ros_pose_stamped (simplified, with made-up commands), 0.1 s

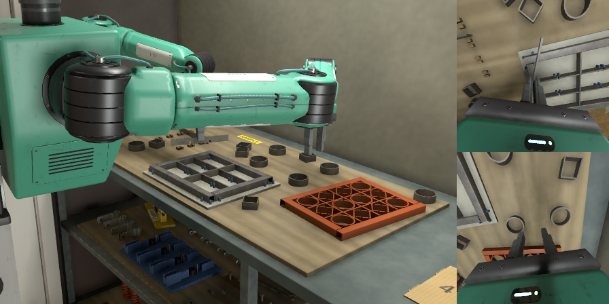R 730 -31 961, -1 0 -100, 99 13 -1, 36. L 527 238 955, 1 1 -100, -27 -96 -1, 4. Base. Camera -190 -1064 1422, 50 80 -33, 85 -53 1
right_pose: {position: {x: 0.7302, y: -0.0310, z: 0.9611}, orientation: {x: -0.659, y: -0.752, z: 0.003, w: 0.003}}
right_gripper: {position: 0.0360}
left_pose: {position: {x: 0.5267, y: 0.2384, z: 0.9548}, orientation: {x: -0.990, y: 0.138, z: -0.003, w: 0.003}}
left_gripper: {position: 0.0036}
base: {forward: 0.0000, left: 0.0000, turn_left: 0.000}

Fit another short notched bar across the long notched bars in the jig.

right_pose: {position: {x: 0.7302, y: -0.0309, z: 0.9613}, orientation: {x: -0.659, y: -0.752, z: 0.002, w: 0.002}}
left_pose: {position: {x: 0.5063, y: 0.2099, z: 0.9500}, orientation: {x: -0.998, y: 0.056, z: -0.001, w: 0.000}}
left_gripper: {position: 0.0000}
